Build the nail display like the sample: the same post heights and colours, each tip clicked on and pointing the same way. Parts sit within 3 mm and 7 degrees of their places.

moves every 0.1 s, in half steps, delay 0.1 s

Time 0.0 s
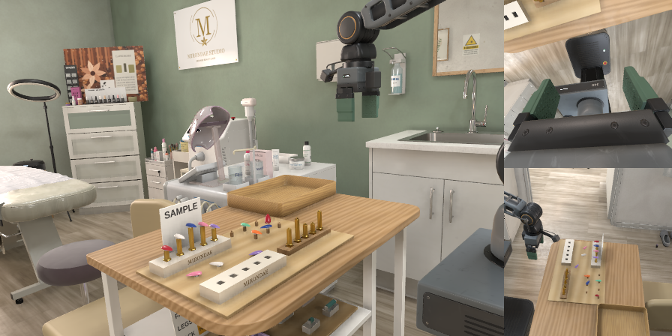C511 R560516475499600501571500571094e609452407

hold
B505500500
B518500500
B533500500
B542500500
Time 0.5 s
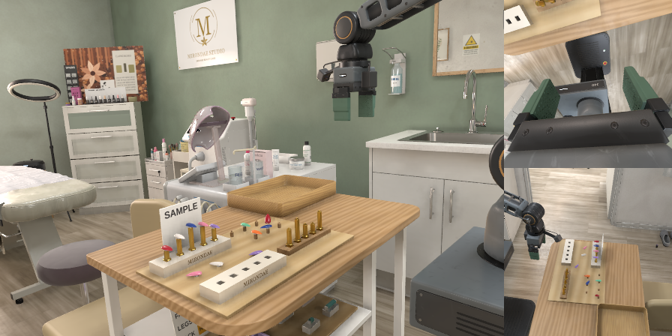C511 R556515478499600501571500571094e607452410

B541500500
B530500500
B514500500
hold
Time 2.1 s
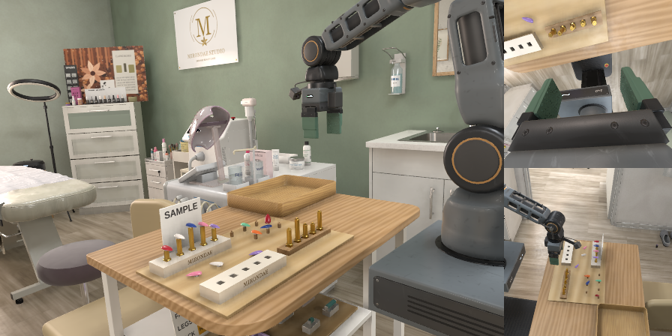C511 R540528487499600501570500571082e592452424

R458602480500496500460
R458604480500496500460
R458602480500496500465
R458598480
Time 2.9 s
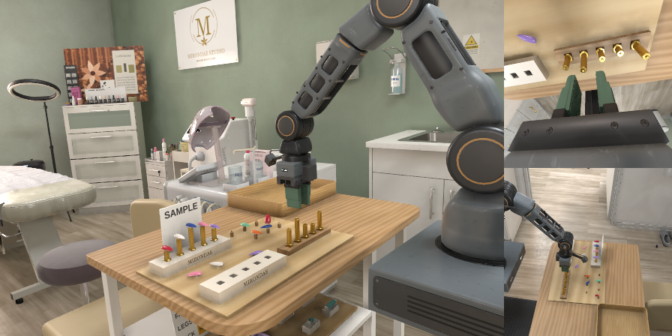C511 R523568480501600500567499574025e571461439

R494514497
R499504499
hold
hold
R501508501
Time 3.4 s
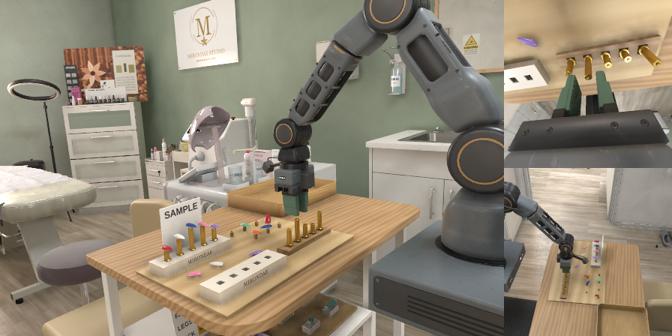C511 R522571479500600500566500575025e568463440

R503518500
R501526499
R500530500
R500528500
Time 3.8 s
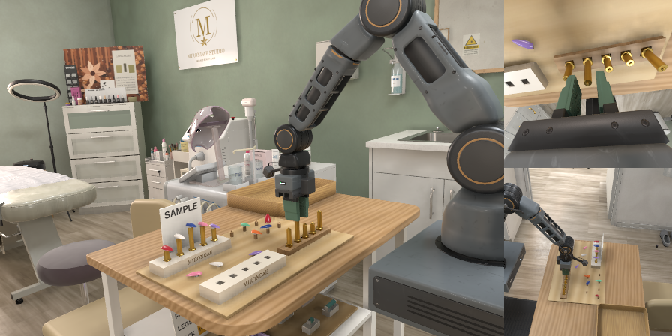C511 R522576479500600500566500575025e567464442

R500522500
hold
R500502500
R500500500501500501475
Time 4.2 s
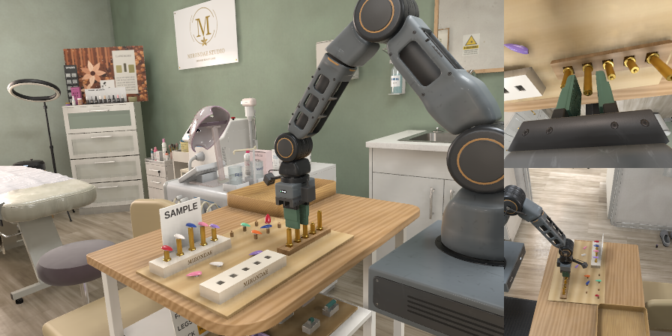C511 R522579479500600500566500575025e565466444

hold
hold
hold
hold
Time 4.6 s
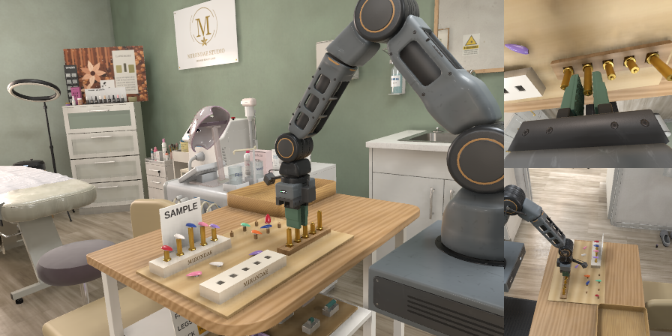C511 R522580479500600500566500575012e565466443

hold
hold
hold
R500484500
R500464500
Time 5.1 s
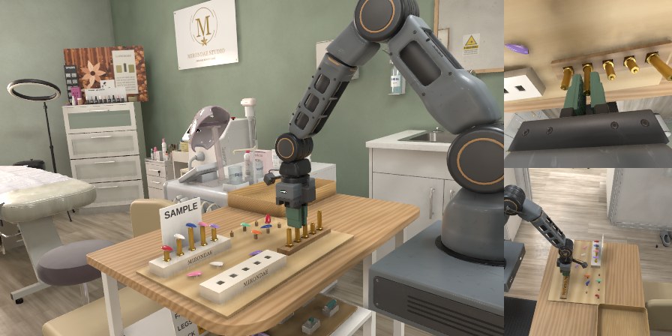C511 R522579479500600500566500575011e565466443

R499440499
R493420493
R478412471
R460418446
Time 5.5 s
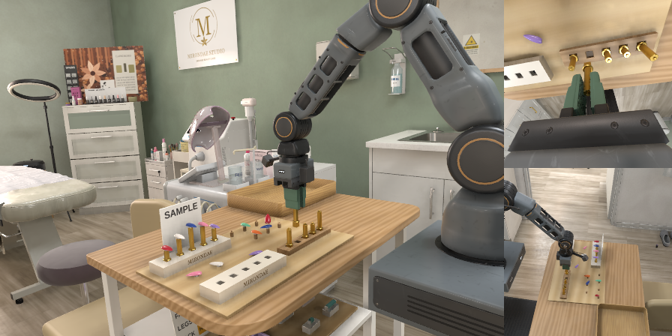C511 R521565478499600500566500575011e570461438

R442446424
R431474409
R428494404499498499500
R427504402
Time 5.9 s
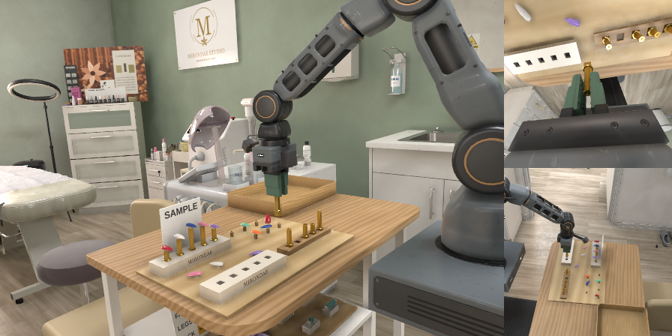C511 R508555460500600500566500575010e572458429

R428522407500500500500
R436540416
R454562438
R476572467
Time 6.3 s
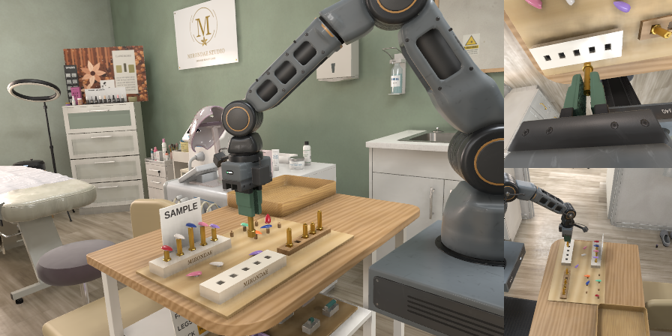C511 R494560441501600501566499575010e562462424

R491562486
R497542494
R500522500
hold
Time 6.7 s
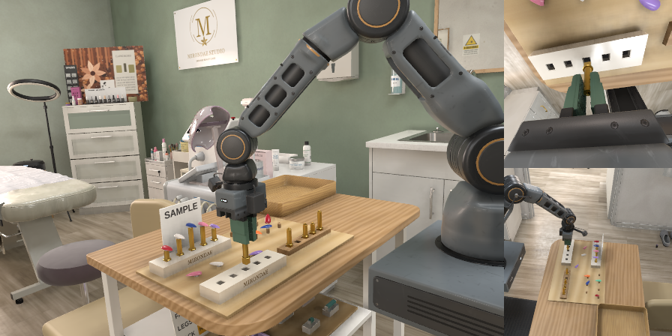C511 R491572438500600500566500575010e554467424

hold
hold
R500500500
R499502499
R496506499
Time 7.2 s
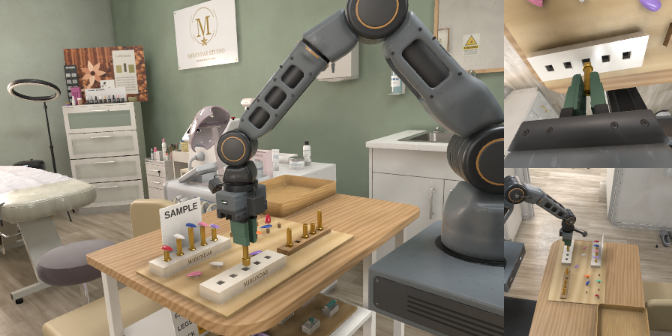C511 R491572438500600500566500575010e553467424

R497508500
R500510500
R501510499
R500508500
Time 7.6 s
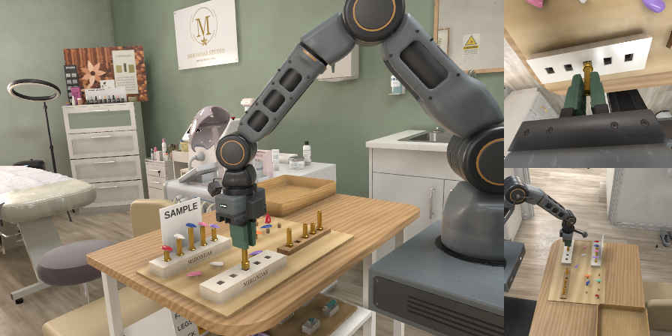C511 R491574438500600500566500575010e552468424

R500508500
R500508500
R500510500
R500508500
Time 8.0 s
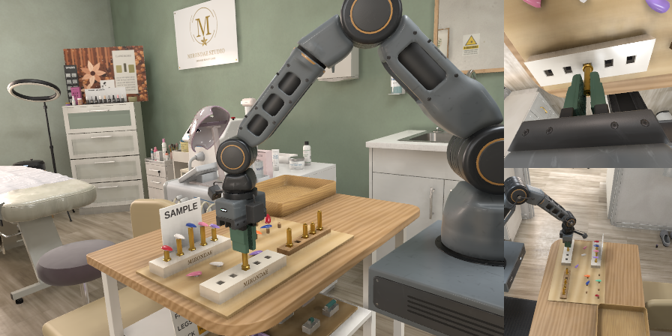C511 R491576438500600500566500575010e551469425

R500504500
hold
hold
R500500500500500500510
R500500500500500500509
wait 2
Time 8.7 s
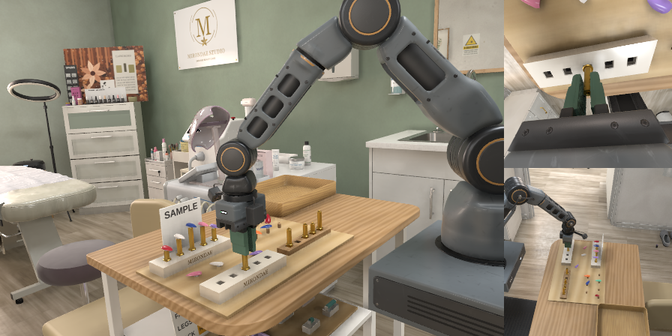C511 R491577438500600500566500575010e551470425

hold
hold
R500494500
R500480500
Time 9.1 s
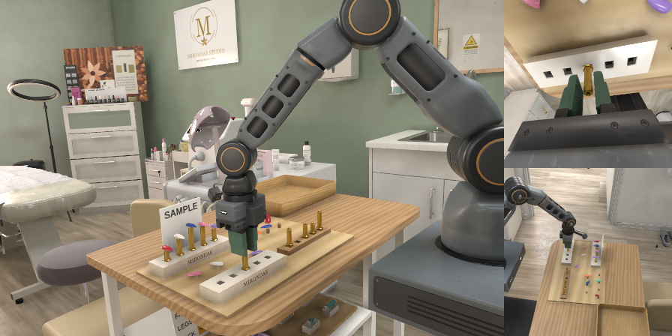C511 R491577438500600500566500575019e551470425

R501458501
R503434503
R515430519500500500505
R537440548
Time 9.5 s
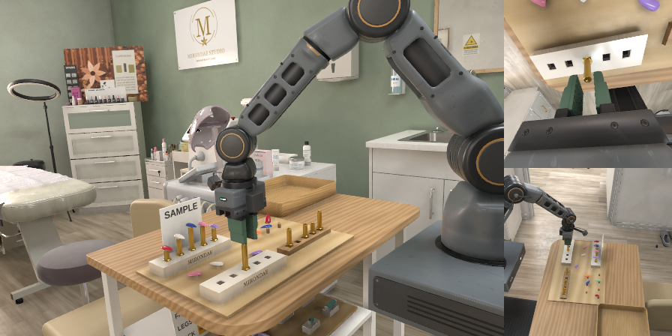C511 R491568438500600500566500575019e555466424

R557462571
R566482585
R572496591
R573502592
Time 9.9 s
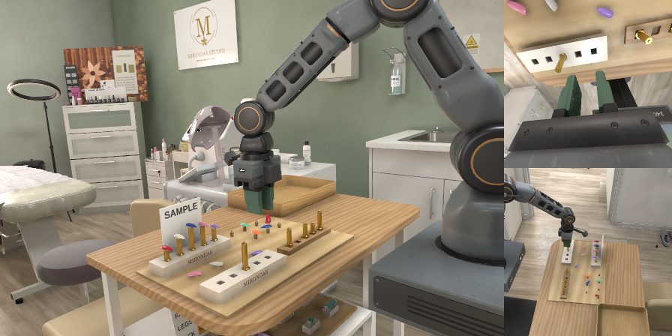C511 R502559452500600500566500575024e566460427

R573502592
R572500591500500500500
R572500591
R573502592
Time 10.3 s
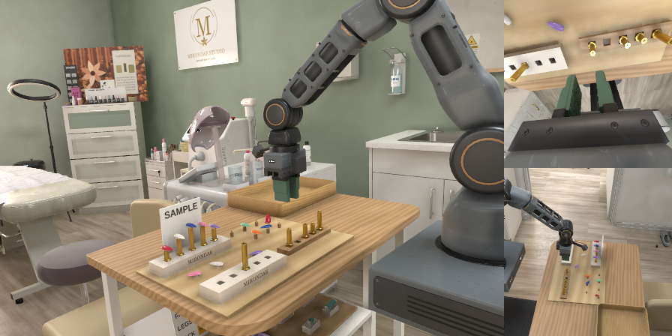C511 R518559472500600500566500575024e573458433

R570508589
R568518585
R558536573
R539556549
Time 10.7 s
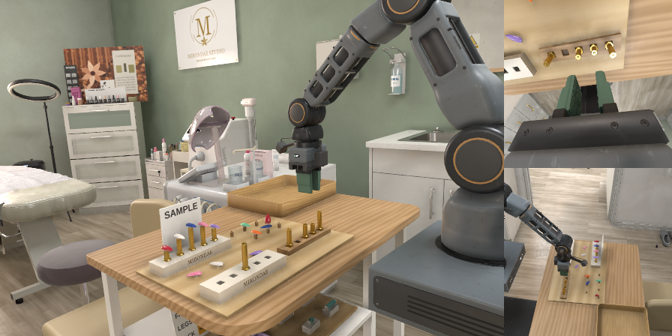C511 R532560489499600500566500575024e577459441

R518558525
R507546510
R502528504
R500512500500502500500
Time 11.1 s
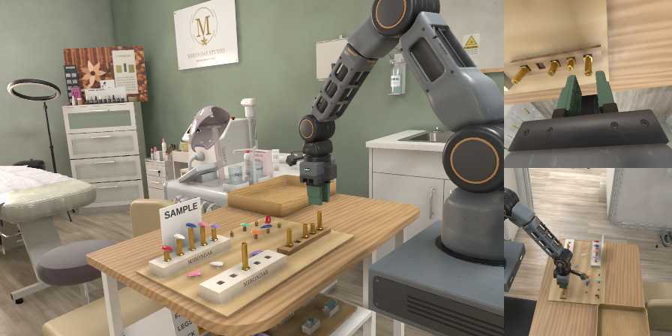C511 R539572498500600500566500575024e575464449

hold
R500500500500500500500
hold
R499504501
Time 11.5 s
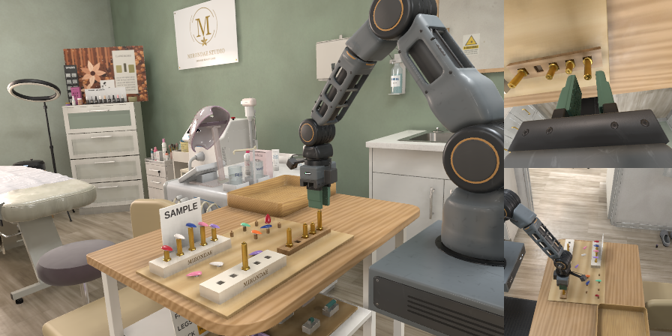C511 R539574498500600500566500575024e574464449

R500512500
R500520500
R500528500
R500530500
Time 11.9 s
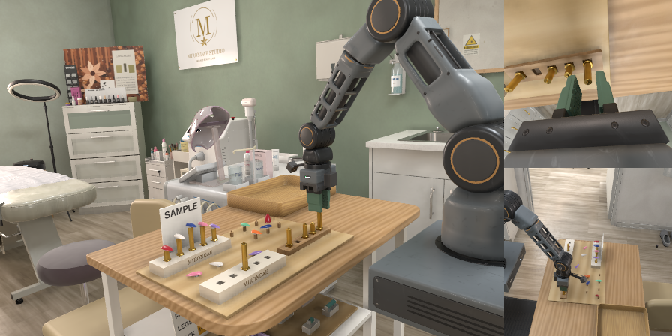C511 R539577498500600500566500575024e573465451

R500524500
R500516500
hold
hold
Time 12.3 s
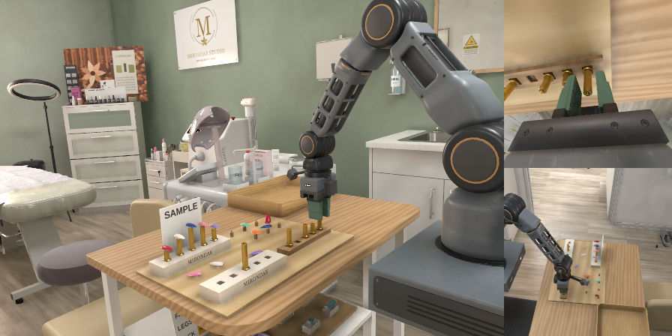C511 R539581498500600500566500575024e571468453

R500498500500500500475
hold
R500500500
hold
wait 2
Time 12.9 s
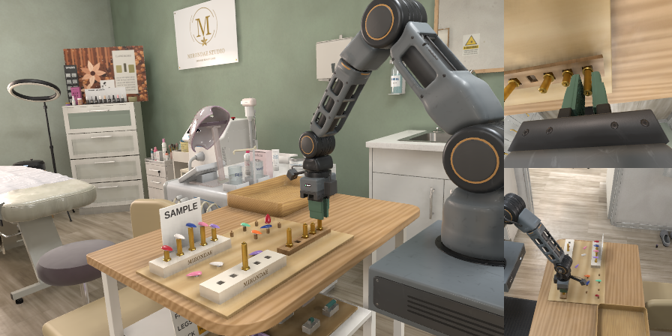C511 R539581498500600500566500575012e571468453

hold
hold
R500486500
R499468499
R495446493
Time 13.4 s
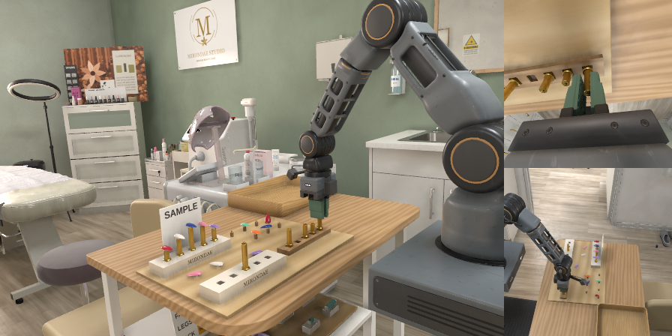C511 R539580498500600500566500575010e572467453

R488432483
R469432460
R448446436
R435470420
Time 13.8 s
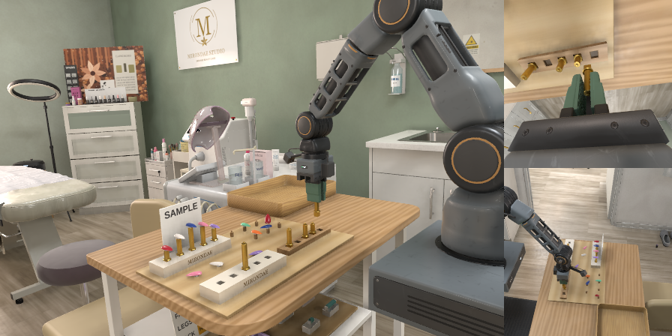C511 R536567494500600500566500575010e575462444

R430490414
R428500409
R428500409
R428500409500500500500
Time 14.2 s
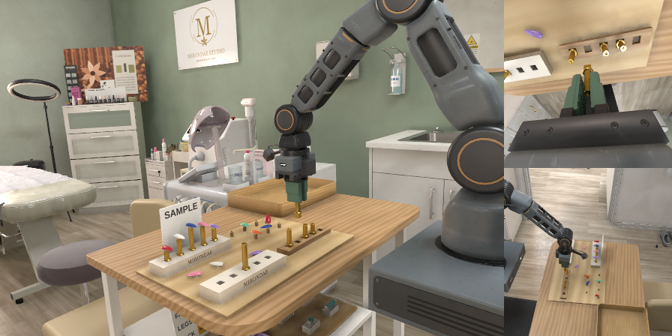C511 R521563475500600500566500575010e572460436

R427502408
R428504409
R433510413
R448530433
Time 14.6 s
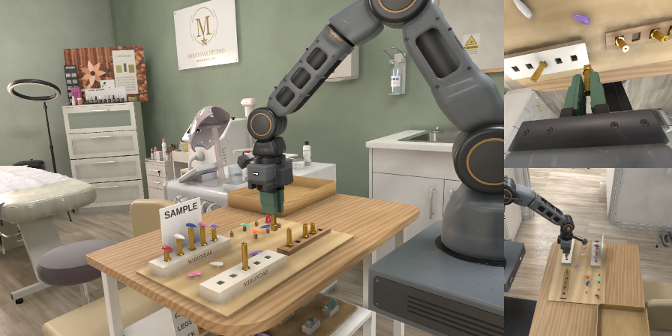C511 R505563455501600500566499575010e565461429

R464548456
R481548480
R494536492
R500518497
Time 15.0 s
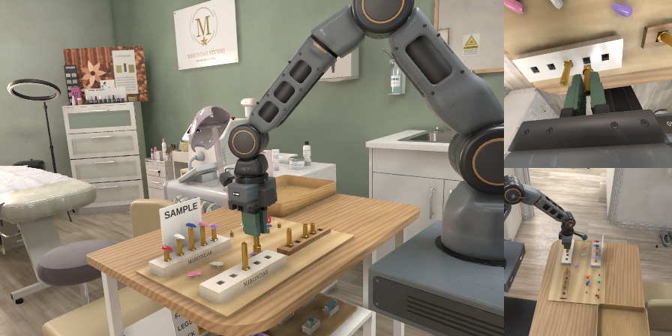C511 R497570445501600500566500575010e557465427

hold
hold
R501500501
R501504501
R500508503
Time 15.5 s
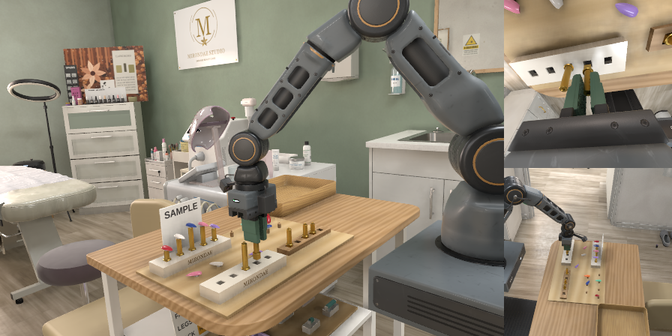C511 R497574445500600500566500575010e556466427

R499510501
R500510500
R500508500
R500508500
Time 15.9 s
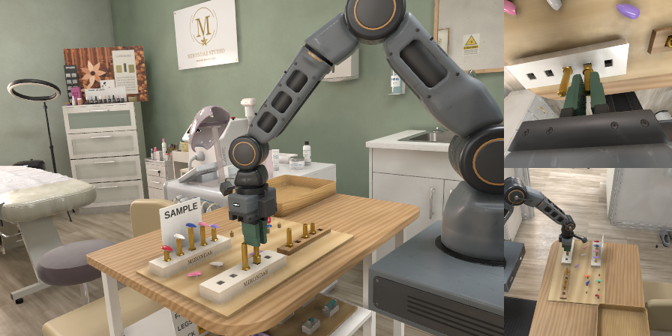C511 R497576445500600500566500575010e554467428

R500508500
R501510499
R500510500
R500508500
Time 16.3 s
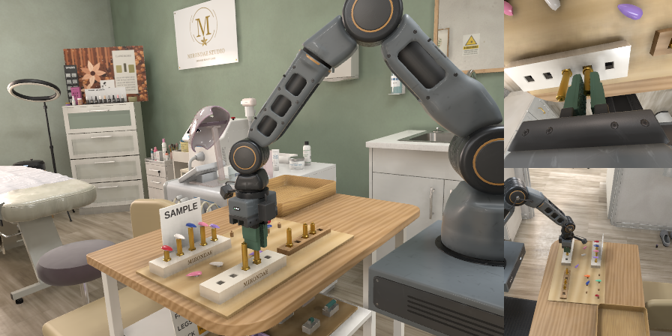C511 R497578445500600500566500575010e553468428

R500504500
hold
hold
R500500500500500500510
R500500500500500500509
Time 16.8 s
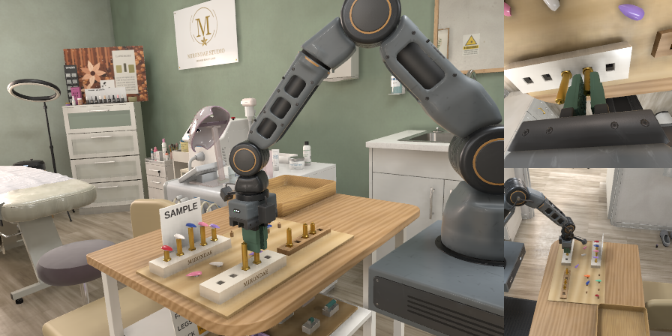C511 R497579445500600500566500575010e553469428

hold
hold
R500494500
R501482501
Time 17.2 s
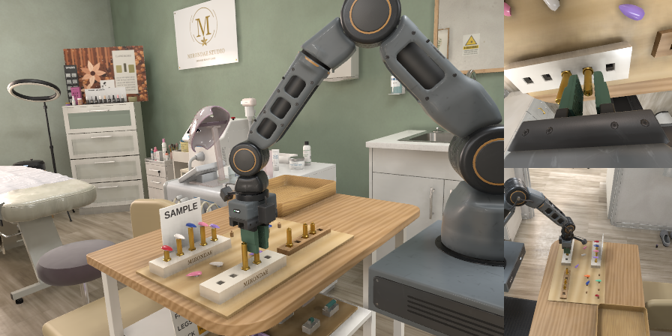C511 R497579445500600500566500575019e553469428

R501464501
R501446501
R511440518500500500505
R530446544
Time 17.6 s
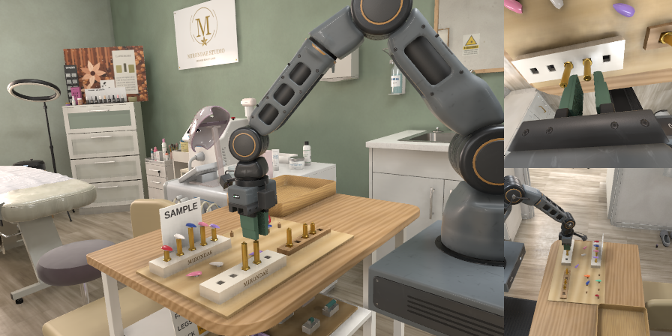C511 R497570445500600500566500575019e557465427

R547462568
R555482578
R558502581
R557518583
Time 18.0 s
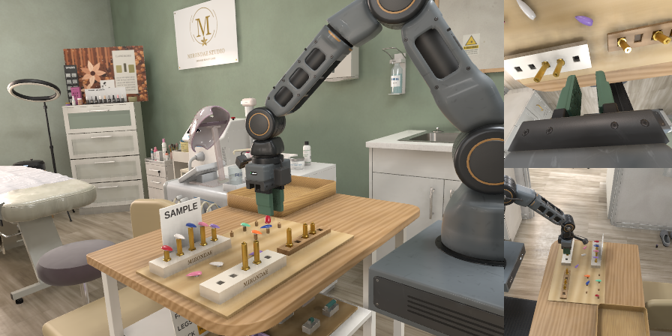C511 R506563458500600500566500575024e566461430

R548532566500500500500
R530548541
R515550519
R506540508
